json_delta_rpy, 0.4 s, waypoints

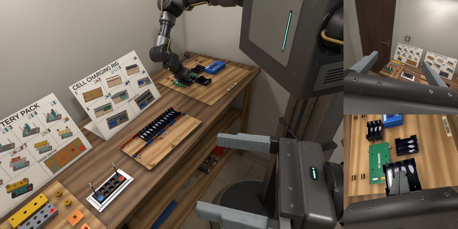R 253 -530 88, -47 -39 -79, -63 78 0, 0. L 432 399 505, 85 -52 -7, -52 -85 -5, 110. Base. Camera 504 573 759, -9 -77 -63, -97 20 -10

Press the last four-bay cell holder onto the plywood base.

{"right": {"position": {"x": 142.6, "y": 55.9, "z": 17.2}, "rotation": {"roll": -0.3, "pitch": 0.3, "yaw": 27.4}}, "left": {"position": {"x": 1.1, "y": 0.7, "z": -0.6}}}
